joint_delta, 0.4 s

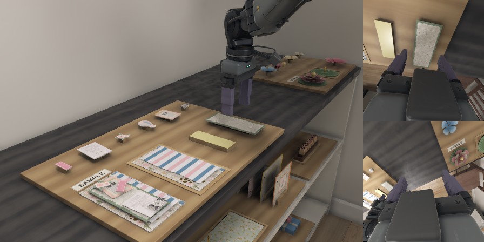R joints 4 0 -7 98 0 -101 7, 451 -196 1066, 0 0 -100, 0 -100 0, 94. L joints -20 1 -26 89 22 -69 25, 248 109 881, 0 0 -100, 34 -94 0, 81. Torso joints 727. Base. Camera -410 716 1224, 76 -51 -40, -55 -83 1

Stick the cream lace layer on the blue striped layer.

L503496502492497505501500 B500500500
